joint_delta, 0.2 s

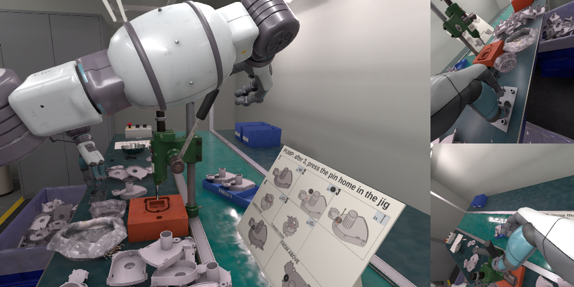R joints 135 30 -68 33 125 -91 27, 945 -225 1202, -45 79 -42, 88 31 -36, 72, tips 21 11 153, 30 104 155, 6 104 154. L joints 144 79 -118 137 79 -44 10, 541 221 815, -1 -1 -100, -64 77 0, 16, tips 21 -32 153, 23 -84 155, 9 -55 93. Torso joints 282. Base. Camera 724 -904 1231, 26 94 -23, 96 -27 1

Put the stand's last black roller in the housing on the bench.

R500500500500500500500499t500499500i500500500m500500500 L483496495498477513510499t500500501i500499500m500500500 B500500500
